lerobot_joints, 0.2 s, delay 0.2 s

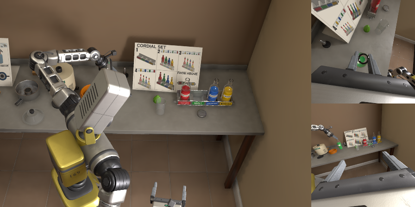R joints -35 26 71 133 -51 82 -53, 250 -323 299, 65 75 -16, 76 -64 7, 110. L joints 40 109 -50 110 -63 43 -26, 404 450 222, 55 -24 -80, -40 -91 0, 27. Torso joints 404. Base. Camera -229 -828 1588, 39 54 -75, 85 -52 6
{"right_j1.pos": -34.7, "right_j2.pos": 26.4, "right_j3.pos": 71.0, "right_j4.pos": 133.5, "right_j5.pos": -51.1, "right_j6.pos": 82.1, "right_j7.pos": -53.1, "right_grip.pos": 100, "left_j1.pos": 40.2, "left_j2.pos": 108.8, "left_j3.pos": -49.9, "left_j4.pos": 110.2, "left_j5.pos": -63.3, "left_j6.pos": 43.5, "left_j7.pos": -26.4, "left_grip.pos": 24, "t1.pos": 404.1, "forward.pos": 0.0, "left.pos": 0.0, "turn_left.pos": 0.0}

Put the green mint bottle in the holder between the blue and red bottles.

{"right_j1.pos": -34.7, "right_j2.pos": 26.4, "right_j3.pos": 71.0, "right_j4.pos": 133.4, "right_j5.pos": -51.1, "right_j6.pos": 82.1, "right_j7.pos": -53.2, "right_grip.pos": 100, "left_j1.pos": 36.9, "left_j2.pos": 101.1, "left_j3.pos": -24.6, "left_j4.pos": 112.7, "left_j5.pos": -73.6, "left_j6.pos": 61.3, "left_j7.pos": -5.5, "left_grip.pos": 15, "t1.pos": 404.2, "forward.pos": 0.0, "left.pos": 0.0, "turn_left.pos": 0.0}
